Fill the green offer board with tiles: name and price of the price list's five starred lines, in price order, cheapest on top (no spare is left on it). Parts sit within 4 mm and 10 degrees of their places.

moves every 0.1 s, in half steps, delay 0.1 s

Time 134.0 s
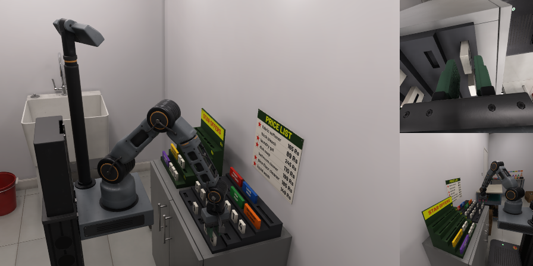C525 R516735510500600501406500466025e469616525

R499516498
hold
hold
R500498500500500500475
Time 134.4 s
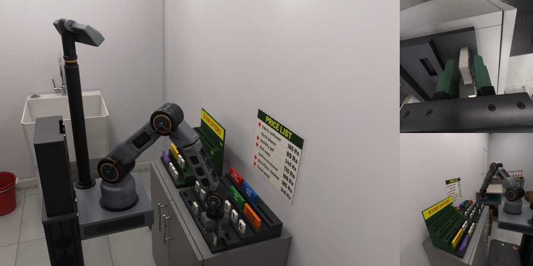C525 R516738510500600501406500466025e470617524

hold
hold
hold
hold
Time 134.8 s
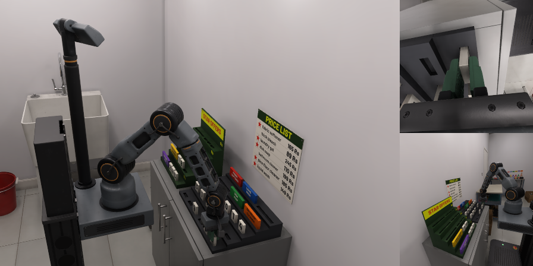C525 R516737510500600501406500466011e470617524

hold
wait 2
R501482502
R500458503
R495436515
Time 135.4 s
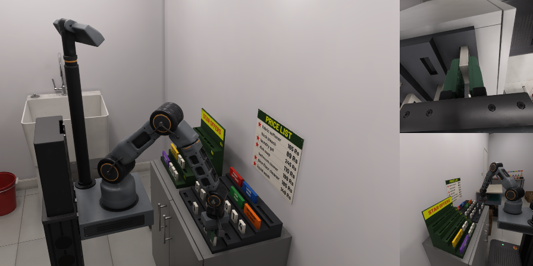C525 R516733510500600501406500466011e467615525

R489424533
R485430559
R481446581
R477464595
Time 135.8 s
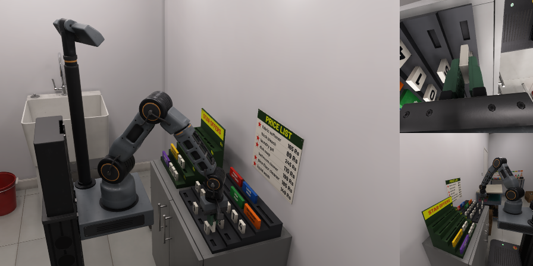C525 R513718522500600500406501466011e456606533

R474478600
R474488603
R475494605
R475496605
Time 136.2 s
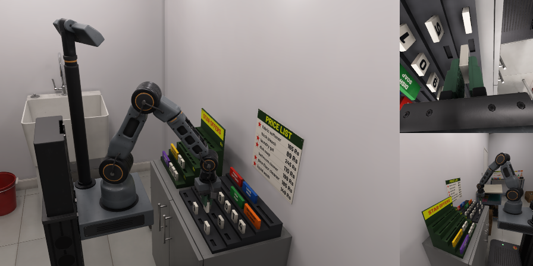C525 R508715541500600500406500466011e449602542

R474498603
R474498603
R473496606
R475496608
